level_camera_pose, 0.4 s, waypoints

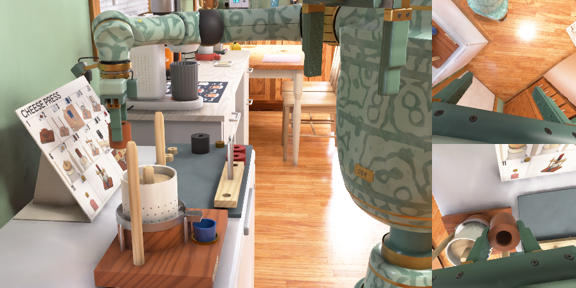R -211 321 1089, 0 100 0, 3 0 100, 46. L 143 106 575, 0 100 0, 48 0 -88, 110. Base. Camera 1375, 0 31 95, 100 1 0
R447580522500600500503500600046 L536527394500600500548500412110 B500500500

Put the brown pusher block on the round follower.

R460575500500600500502500600036 L536526394500600500547500411110 B500501500
